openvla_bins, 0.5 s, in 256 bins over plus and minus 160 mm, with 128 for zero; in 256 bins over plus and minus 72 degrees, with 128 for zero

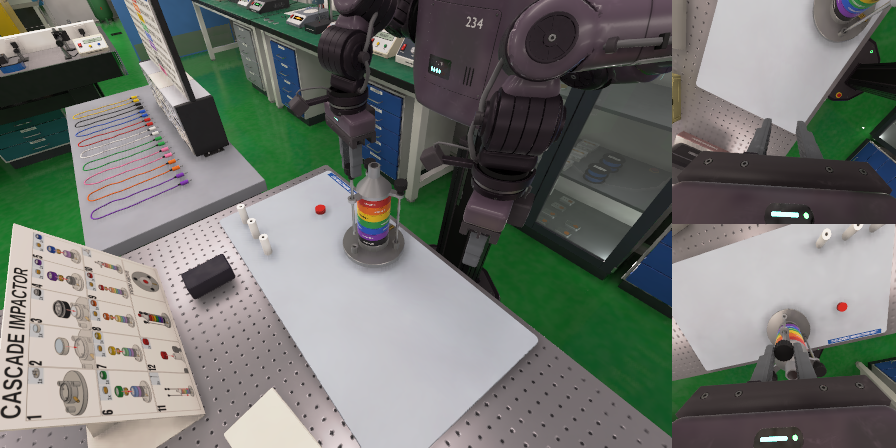R 31 -114 639, 8 72 69, -43 -60 67, 27. L 214 37 496, 7 71 70, 52 -62 58, 35. Base. Camera 652, -7 -71 -70

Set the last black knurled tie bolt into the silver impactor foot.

130 151 150 128 128 128 1 128 128 128 128 128 128 81 128 128 128
